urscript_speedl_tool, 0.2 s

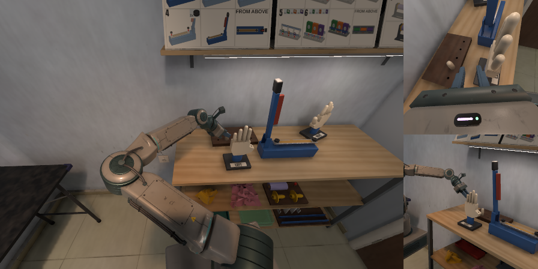R 131 521 606, 67 67 32, 43 0 -90, 27. Base. Camera 704, 0 66 75, 100 0 0

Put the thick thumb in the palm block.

speedl(in_tool([-0.042, -0.088, 0.104, 0.52, -0.04, -0.47]), a=5)
rq_move(193)
set_base([0.000, 0.000, 0.00])
